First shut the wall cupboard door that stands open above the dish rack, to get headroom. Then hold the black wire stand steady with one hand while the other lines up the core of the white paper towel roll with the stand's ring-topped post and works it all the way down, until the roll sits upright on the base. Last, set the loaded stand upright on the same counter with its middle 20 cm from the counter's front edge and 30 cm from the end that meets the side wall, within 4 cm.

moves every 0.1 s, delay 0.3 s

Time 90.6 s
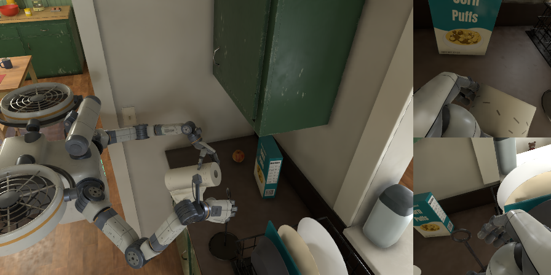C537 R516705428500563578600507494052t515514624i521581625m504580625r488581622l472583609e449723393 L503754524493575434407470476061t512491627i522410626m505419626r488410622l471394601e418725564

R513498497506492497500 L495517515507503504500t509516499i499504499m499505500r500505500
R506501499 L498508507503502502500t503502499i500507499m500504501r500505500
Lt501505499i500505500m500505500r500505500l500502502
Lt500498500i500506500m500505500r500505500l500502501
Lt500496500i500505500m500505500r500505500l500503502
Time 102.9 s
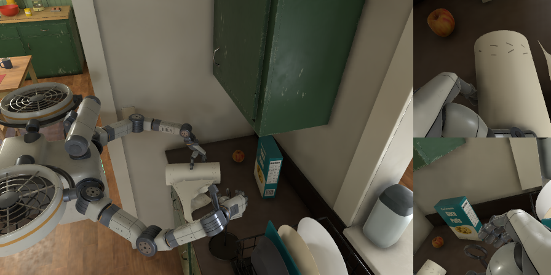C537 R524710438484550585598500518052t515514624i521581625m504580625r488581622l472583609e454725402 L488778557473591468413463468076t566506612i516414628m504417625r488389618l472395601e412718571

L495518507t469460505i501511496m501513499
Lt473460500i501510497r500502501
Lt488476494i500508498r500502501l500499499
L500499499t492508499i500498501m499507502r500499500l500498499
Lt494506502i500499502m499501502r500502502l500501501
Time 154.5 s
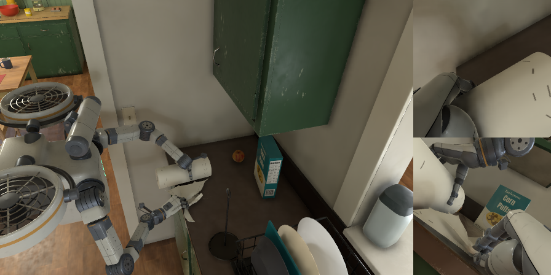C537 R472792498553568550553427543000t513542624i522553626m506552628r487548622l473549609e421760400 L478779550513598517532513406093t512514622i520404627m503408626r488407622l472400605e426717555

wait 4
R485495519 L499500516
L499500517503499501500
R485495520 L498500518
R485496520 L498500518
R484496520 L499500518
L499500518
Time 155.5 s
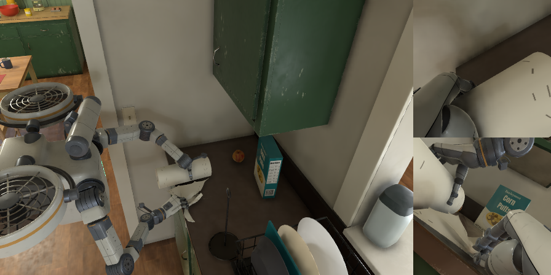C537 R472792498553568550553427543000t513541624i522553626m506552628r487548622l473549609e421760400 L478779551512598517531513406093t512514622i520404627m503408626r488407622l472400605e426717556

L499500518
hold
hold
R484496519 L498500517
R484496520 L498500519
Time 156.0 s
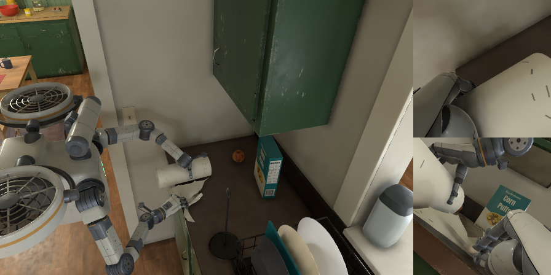C537 R472792499554568550553427543000t513541624i522553626m506552628r487548622l473549609e421761401 L478779552512598517531512406093t511515621i520405627m503408626r488407622l472400605e426717556

L498500519
R484496520 L498500519
R484495520 L499500520
R483495520 L499500520
hold
L498501518
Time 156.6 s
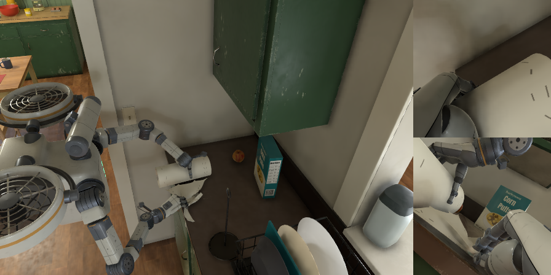C537 R471792499554568550553427543000t513541624i522553627m506552628r487548622l473549609e421761401 L478779553512598517531512406093t511515621i520405627m503408626r488407622l472400605e425717557

R484496519 L498501518
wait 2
R484496520 L498501518
R483496520 L497501519
R483496520 L497500519
R482496520 L497500519504499501500
R482496521 L497500519
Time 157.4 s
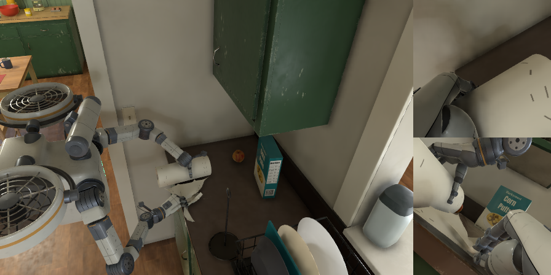C537 R471792500554568550553427543000t513541624i522553627m506552628r487548622l473549609e421761401 L478779553512598517531512406093t511516621i520406627m503408626r488407622l472400605e425717557

L497500519
hold
hold
R482496520 L497500518
L497500519
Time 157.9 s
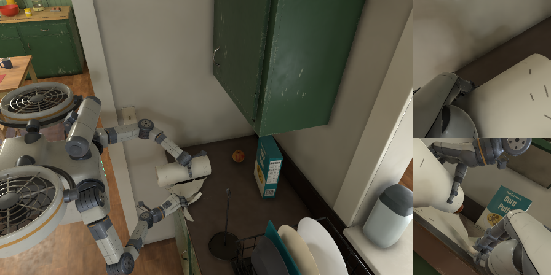C537 R471792500554568550553427543000t513541624i522553627m506552628r487548622l473549609e421762402 L477778554512598517530512405094t511516621i520406627m503408626r488407622l472400605e424716558

R482496520 L497500519
R482496520e503502506 L497500519
R482496520 L496500519
R482496520 L496500519
L497500519
hold
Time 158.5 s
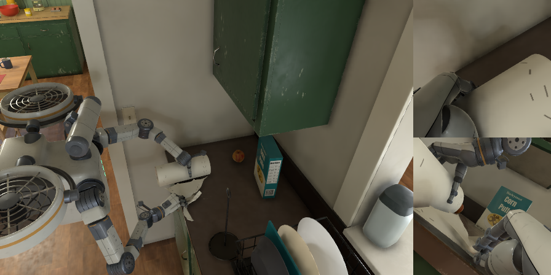C537 R470792501554568550553427543000t513541624i522553627m506552628r487548622l473549609e421762402 L477778555512598517530512405094t512516621i520406628m503408626r488407622l472400605e424716559

hold
R482496519
L497500519
R481496520
L497500519
L496500519
R481496519 L496500519
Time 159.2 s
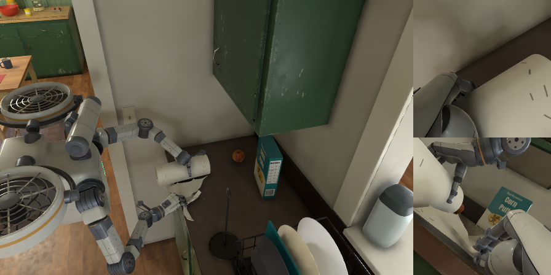C537 R470792502554568550553427543000t513541624i522554627m506552628r487548622l473549609e421762403 L476778556512598517530512405094t511516621i520406628m503408626r488407622l472400605e423716560

L497500519
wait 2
R482496519 L497500518
R481496520 L496500519
R481496520 L496500520
R480497520 L496500520
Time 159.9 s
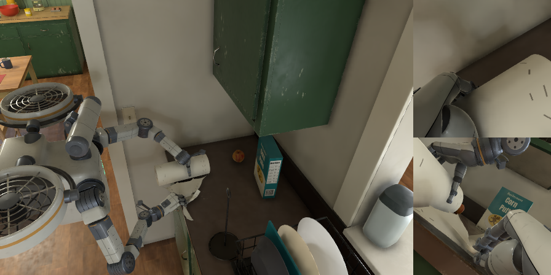C537 R469792502554568550552427543000t513542624i522554627m506552628r487548622l473549609e421762403 L476778556512598516530512405094t511516621i520407628m503408626r488407622l472400605e423716561

R480497520 L496500520
R480496520 L496500520
R480496520 L496500519
R480496520 L496500519
hold
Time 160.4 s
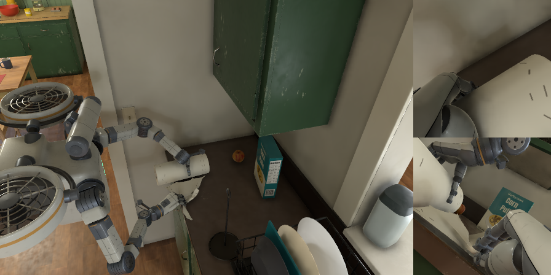C537 R469792503554568550552427543000t513542624i522554627m506552628r487548622l473549609e421763404 L475778558512598516530512405094t511516621i520407628m503408626r488407622l472400605e422716562

hold
hold
R481497518 L497500518
R481497519 L496500519
R480496519 L495499519
R480496519 L496499519
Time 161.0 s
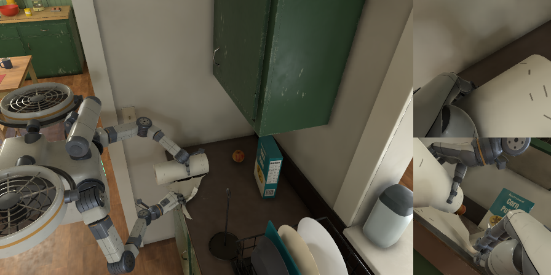C537 R468792504554568550552427543000t513542624i522554627m506552628r487548622l473549609e421763405 L474778558512598517530512405094t511516621i520407628m503408626r488407622l472400605e421716562

R480497519501495502500 L496499519
R480497519 L496499519
R480496519 L496499519e499496502
R480496519 L496499519
hold
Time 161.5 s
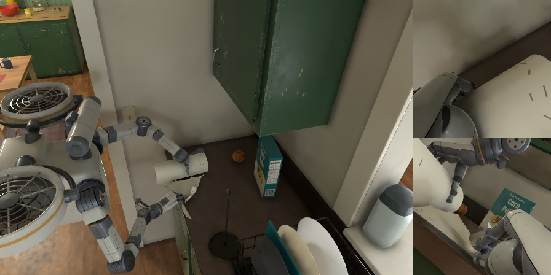C537 R467792506554568549553427543000t513542624i522554627m506552628r487548622l473549609e420764406 L473778560512598517530512405094t511516621i520407628m503408626r488407622l472400605e420716564

R481497516
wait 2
R481496517 L497499517
R480496518
R479497518 L496500518
R479497518 L496500518
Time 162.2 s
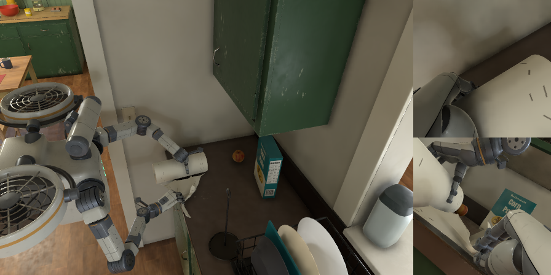C537 R466792507554568550553427543000t513542624i522554627m506552628r487548622l473549609e420764407 L473778561512598517530513405094t511516621i520407628m503408626r488407622l472400605e420715564

R480497518 L496500518
R480497518 L496500518
R479496518 L496500518
R479496518 L496500518
R480497517
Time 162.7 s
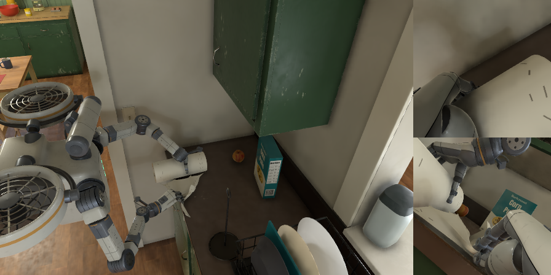C537 R465792508554568550553427543000t513542624i522553627m506552628r487548622l473549609e420765408 L472778562512598517530513405094t510516621i520407628m503408626r488407622l472400605e419715565

hold
hold
R480496516 L497500517
R480496517 L496500518503499500500
R479497518 L496500518
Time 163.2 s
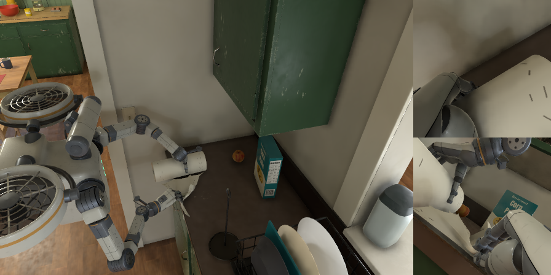C537 R465792509554568550553427543000t513542624i522553627m506552628r487548622l473549609e419765408 L471778563512598517530513405094t510516621i520407628m503408626r488407622l472400605e419715566

R479497517 L496500517
R479497517 L496500517
R480497517 L496500517
R479497517 L496500518
R479496517 L496500517
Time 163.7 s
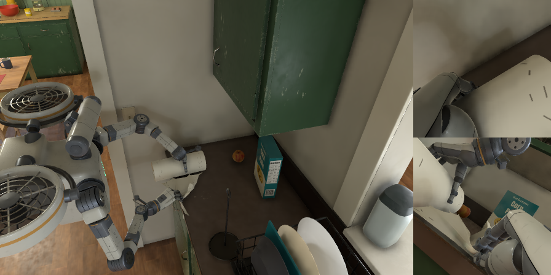C537 R463792510554568550553427543000t513542624i522553627m506552628r487548622l473549609e419766409 L471778564512598516529512405094t510516621i520407628m503408626r488407622l472400605e417715567

hold
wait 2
R481497515 L497500515
R480497516 L496500516
R479497516 L496500516
R479497516 L496499515
